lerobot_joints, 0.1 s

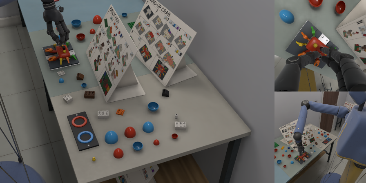R joints 96 1 -121 104 -74 1 -89, 594 58 893, -1 -26 -96, 19 -95 26, 7, tips 0 -15 176, 15 14 178, -15 14 178. Torso joints 821. Base. Camera -354 -1361 1999, 55 51 -66, 68 -73 1
{"j1.pos": 95.5, "j2.pos": 0.8, "j3.pos": -120.8, "j4.pos": 104.5, "j5.pos": -73.9, "j6.pos": 1.2, "j7.pos": -89.2, "grip.pos": 5, "thumb_x.pos": 0.0, "thumb_y.pos": -15.3, "thumb_z.pos": 176.5, "index_x.pos": 15.2, "index_y.pos": 14.3, "index_z.pos": 177.8, "middle_x.pos": -15.2, "middle_y.pos": 14.0, "middle_z.pos": 178.4, "t1.pos": 821.2, "forward.pos": 0.0, "left.pos": 0.0, "turn_left.pos": 0.0}

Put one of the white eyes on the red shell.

{"j1.pos": 96.4, "j2.pos": -0.8, "j3.pos": -123.1, "j4.pos": 103.4, "j5.pos": -70.9, "j6.pos": 2.0, "j7.pos": -88.9, "grip.pos": 2, "thumb_x.pos": 0.0, "thumb_y.pos": -13.5, "thumb_z.pos": 175.8, "index_x.pos": 15.2, "index_y.pos": 14.8, "index_z.pos": 177.7, "middle_x.pos": -15.2, "middle_y.pos": 11.7, "middle_z.pos": 177.6, "t1.pos": 822.4, "forward.pos": 0.1, "left.pos": 0.0, "turn_left.pos": 0.0}
